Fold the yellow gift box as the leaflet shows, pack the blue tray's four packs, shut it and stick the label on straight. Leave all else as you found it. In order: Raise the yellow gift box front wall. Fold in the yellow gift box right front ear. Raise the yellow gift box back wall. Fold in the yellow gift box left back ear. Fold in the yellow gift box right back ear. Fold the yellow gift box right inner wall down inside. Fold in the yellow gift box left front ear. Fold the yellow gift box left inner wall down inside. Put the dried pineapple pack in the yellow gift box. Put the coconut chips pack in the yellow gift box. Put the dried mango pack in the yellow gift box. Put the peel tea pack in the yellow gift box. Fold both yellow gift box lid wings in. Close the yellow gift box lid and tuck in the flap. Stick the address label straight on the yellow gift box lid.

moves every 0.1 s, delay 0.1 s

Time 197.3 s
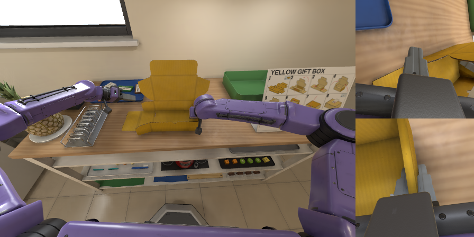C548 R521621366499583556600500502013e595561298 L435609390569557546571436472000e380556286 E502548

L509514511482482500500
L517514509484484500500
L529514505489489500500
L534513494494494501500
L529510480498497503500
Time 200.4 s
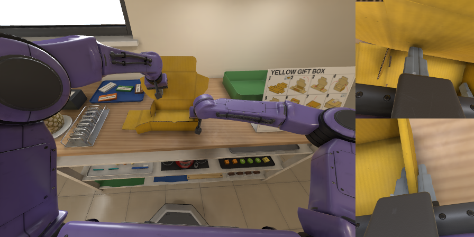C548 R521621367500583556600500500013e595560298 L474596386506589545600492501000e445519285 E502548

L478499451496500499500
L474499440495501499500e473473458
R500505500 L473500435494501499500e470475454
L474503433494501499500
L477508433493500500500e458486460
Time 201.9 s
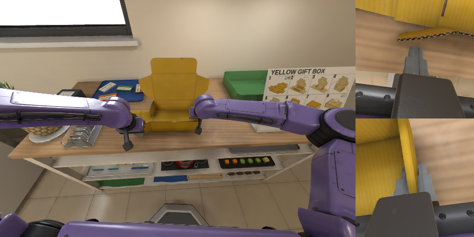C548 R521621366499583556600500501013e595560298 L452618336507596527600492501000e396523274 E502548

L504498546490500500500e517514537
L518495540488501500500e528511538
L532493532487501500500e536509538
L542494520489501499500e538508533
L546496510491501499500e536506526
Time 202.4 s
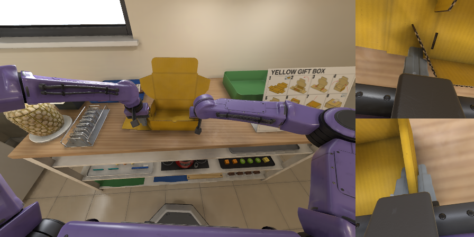C548 R521621366500583556600500500013e595560298 L458617353507599512600493501000e406528289 E502548

L544498499494501499500e530502517
L540500490496500500500e525499510
L528500489498500500500e516497504
hold
hold
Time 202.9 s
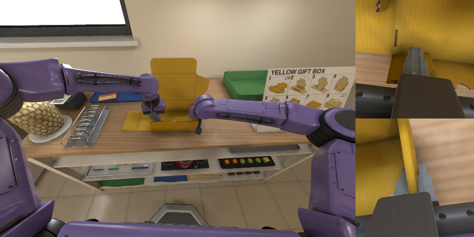C548 R521621366499583556600500502013e595561298 L473616351507600504600493501000e416528294 E502548

hold
hold
L497485503
L493469506
R501505501501501502500 L482455507503500500500
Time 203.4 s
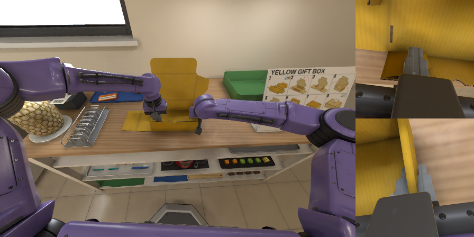C548 R521621366499583556600500502013e595560298 L473612352507600504600493501000e415527292 E502548

R501505501501501505500 L471452504506500501500
R502505500501501507500 L456462496510499502500e465485463
R502505500501500508500 L446476488514499503500e455489455
R502505500501500508500 L440489481516499503500e447495448
R502505500501500508500 L439497476517499502500e439508446
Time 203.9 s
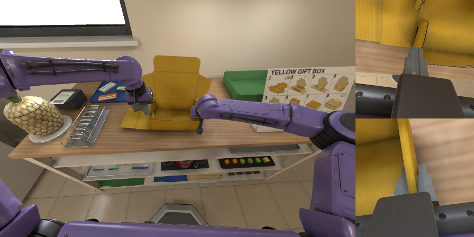C548 R522621366492582556600508501013e598562296 L456598350505598519600495501000e401522277 E502548

R502505500501500508500 L445509471516499498500e427532448
R502505501501500508500 L453521467515498494500e418561452
R501505501501500508500 L465532467514498491500e420588459
R501505501501500507500 L475539471514498490500e430612463
R501505501501500506500 L485545482514498490500e449626470
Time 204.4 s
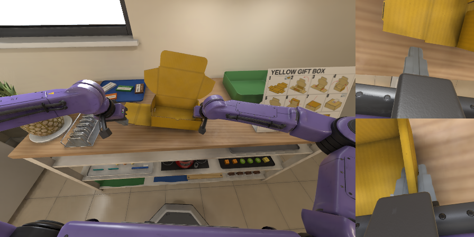C548 R522621367483581556598519501013e603565293 L436606337512591540599486501000e370547258 E502548

L491549495515498491500
L491542511514497493500
L491529526513496496500
Re500502501 L491515536510497498500e501493506
L491507540508498499500e503474516
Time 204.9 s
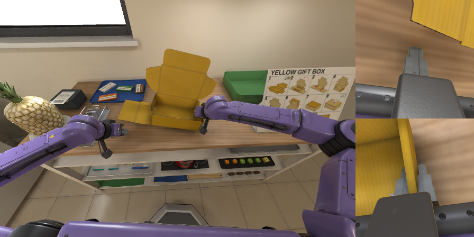C548 R522621366481581556597522501013e604565292 L432620342519580557597477501000e362576252 E502548

R500505501501501497500e497504503 L493494533505499495500
R499505501501500493500 L494477523503499489500
R498505500502500489500 L498464513502500483500
R498505500502500487500 L506457508501500481514
R497505500502499487500 L516458507500500482506
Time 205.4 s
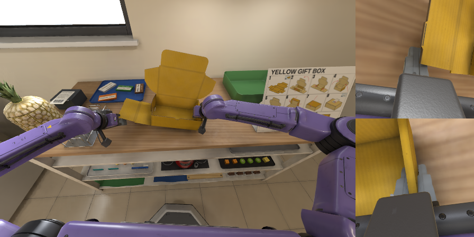C548 R522621366489582556599513500013e600564295 L431611351530574561592462501006e362575252 E502548

R498505501502499488500 L525461507499501485527
R498505501502499490500 L533465507499501488500
R499505501501499493500 L537471507499501492500
L531479506500500495500
L520489504500500497500
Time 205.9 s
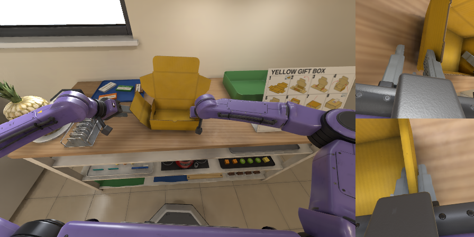C548 R521621366498583556600501501013e595561297 L443597353541569559585448501033e365563258 E502548

hold
hold
hold
R500505501501500499500
hold
L503500502
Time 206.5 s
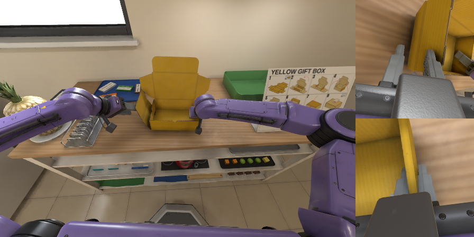C548 R521621366499583556600501501013e595561298 L445596354542568560585447501033e365561259 E502548

L512502506499501500500e506489512
L523505511499502500525
L532510515
L536514517499502501516
L536518516499501502500
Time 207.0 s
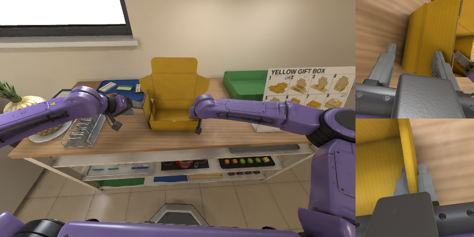C548 R521621366500583556600500501013e595560298 L452598357543569558585447500070e370552267 E502548

L534522517500500504500
L531526517500500508500
L527529518500500513492e539476539
L519529515500500517500
L510527512500500521493
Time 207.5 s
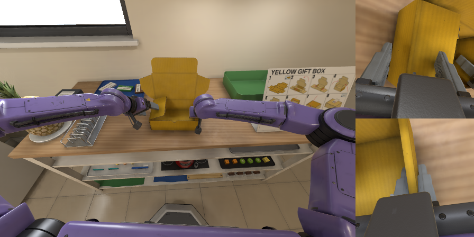C548 R521621367500583556600500500013e595560298 L465607363537573557590456500062e385541282 E502548

L503522510500499523500
L498518508500499524491
L496515506500499524500
L495515505500500522490
L494516504500500518491e526493512
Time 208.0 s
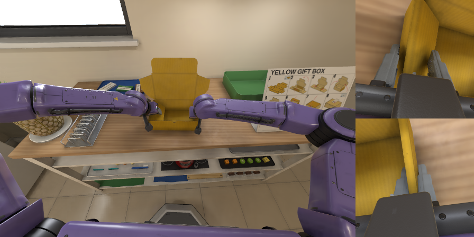C548 R521621367500583556600500500013e594560298 L466615367511581558599486500038e401533290 E502548

L493517503500500512491
L492513502
L493507501500500503490
L492505501499500501491
L492505501499499502490
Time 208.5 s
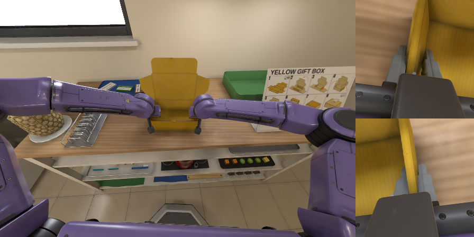C547 R521621367500583556600500500013e594561298 L464618367502581559600497499026e403533292 E502548

L492505501498499503490
hold
hold
L494506501499499504490
L494506501499499503490
